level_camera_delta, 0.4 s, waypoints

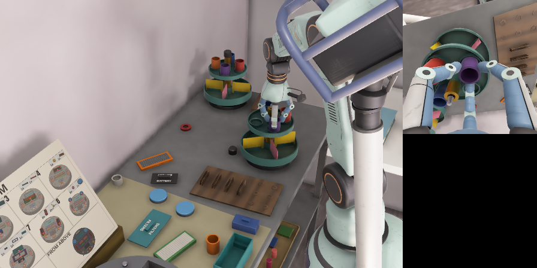R 209 841 1248, 2 100 0, -94 2 -33, 32, tips 0 -25 146, 21 11 146, -20 12 146. Base. Camera 1025, -2 58 81, 100 3 0

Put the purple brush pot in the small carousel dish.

R500498500500500500502t500498500i502501500m498501500
